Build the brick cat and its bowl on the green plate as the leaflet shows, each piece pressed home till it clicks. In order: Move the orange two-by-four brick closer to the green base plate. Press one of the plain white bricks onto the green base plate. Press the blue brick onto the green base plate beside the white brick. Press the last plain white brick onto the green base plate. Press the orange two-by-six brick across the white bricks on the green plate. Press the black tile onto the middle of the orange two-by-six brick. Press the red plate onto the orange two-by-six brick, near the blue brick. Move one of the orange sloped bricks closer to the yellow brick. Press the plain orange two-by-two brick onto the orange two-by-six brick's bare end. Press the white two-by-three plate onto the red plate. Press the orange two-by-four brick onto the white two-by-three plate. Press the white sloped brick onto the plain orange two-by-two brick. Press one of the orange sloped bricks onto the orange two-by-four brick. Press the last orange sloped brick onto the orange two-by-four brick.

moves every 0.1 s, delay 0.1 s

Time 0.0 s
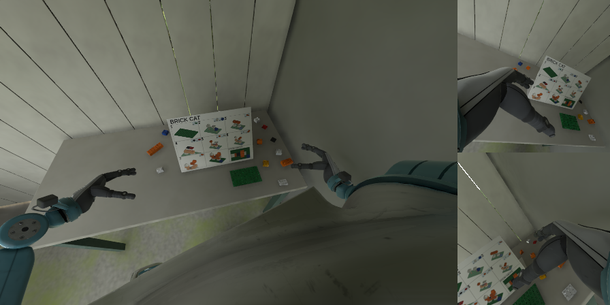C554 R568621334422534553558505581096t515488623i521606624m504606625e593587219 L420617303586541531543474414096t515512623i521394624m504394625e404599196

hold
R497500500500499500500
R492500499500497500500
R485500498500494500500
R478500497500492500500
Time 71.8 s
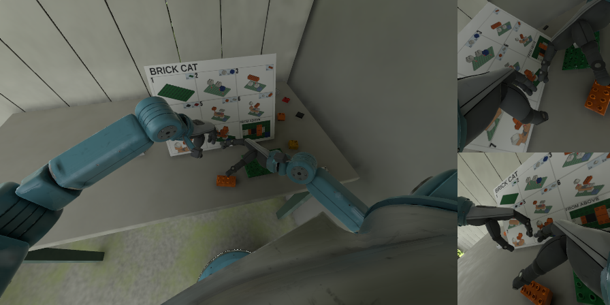C554 R498603319407534483483505598096t515488623i520606624m504595625e597600253 L481602329499600499450499413053t515487625i521419625m504420625e412565265

Rm502471460
hold
Rm500498491
Rm500500494
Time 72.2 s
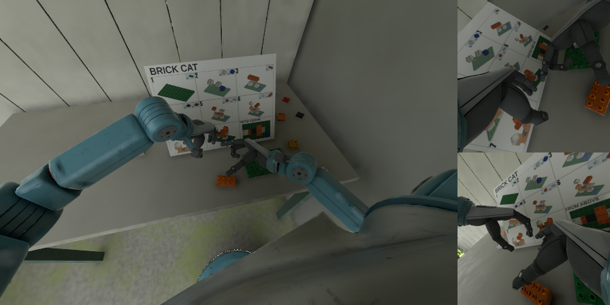C554 R498603319407534483483505598072t515488623i515605624m506544580e597600253 L481602329499600499450499413053t515487625i521419625m504420625e412565265

hold
hold
hold
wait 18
R500493500t500505502i500489502
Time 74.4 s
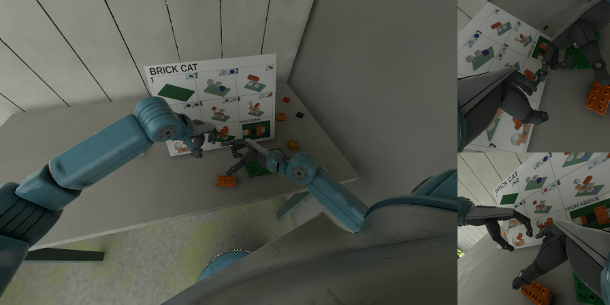C554 R498603319407534483483505598072t515488623i515605624m506544574e597600253 L481602329499600499450499413053t515487625i521419625m504420625e412565265

R501485501t500511502i500483502
R502475504500501500500t500511501i500484501
R504468508500502499500t500512500i500489500
R507461513500503499500t500510500i500490500
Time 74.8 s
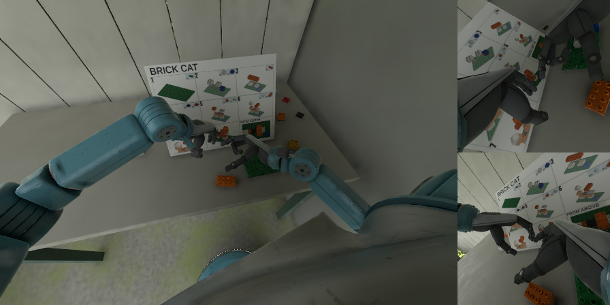C554 R498597320407534483484505599055t515497625i515590626m506544574e596601254 L481602329499600499450499413053t515487625i521419625m504420625e412565265

R510456520500504498500t500511500i500495500
R513456526499505498500t500510500i500496500
R516458531499506498500t500508500i500491499m500500499
R518461534499507498500t500499500i500499500m500499500
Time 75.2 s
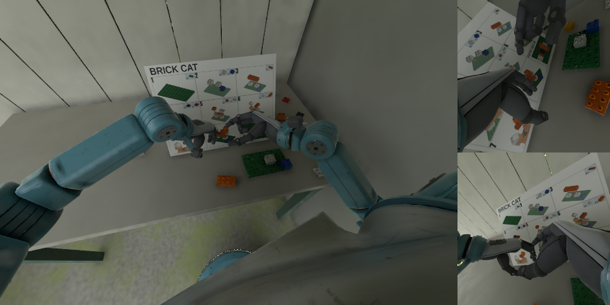C554 R503579328408536488490506599038t515510625i515582626m506544574e595601267 L481602329499600499450499413053t515487625i521419625m504420625e412565265

R519464537499508497500t500501500i500501500
R520467538499509497500m500500501
R522469540500509497500
R523471541500509497500
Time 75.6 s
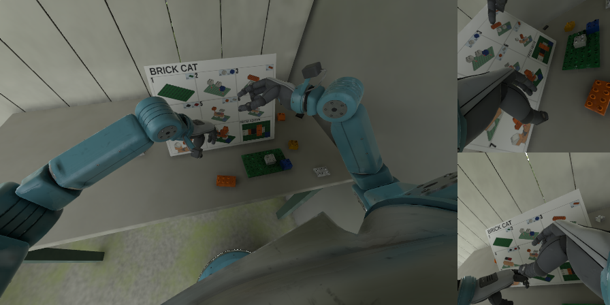C554 R511564344408540498502508600035t515512625i515580625m506543574e596594286 L481602329499600499450499413053t515487625i521419625m504420625e412565265

R523473542499509497500
R523476542499509497500
R524478543499509496500
R525479544500509496500
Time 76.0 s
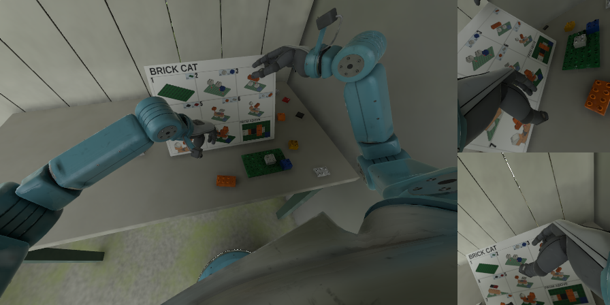C554 R521552362411544509515509599034t515513625i515580625m506544575e597583299 L481602329499600499450499413053t515487625i521419625m504420625e412565265

R525481545500509497500
R525483545499509497500
R526485545499509497500
R526487545500510496500
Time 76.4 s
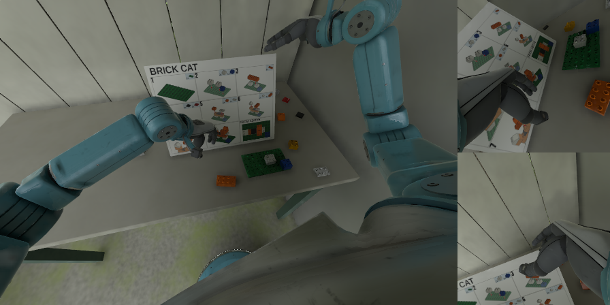C554 R532544382415549520527509596034t515513625i515580625m506544575e597572309 L481602329499600499450499413053t515487625i521419625m504420625e412565265

R526489546500510496500
R527491546500509497500
R527494546499509497500
R527499547499509496500
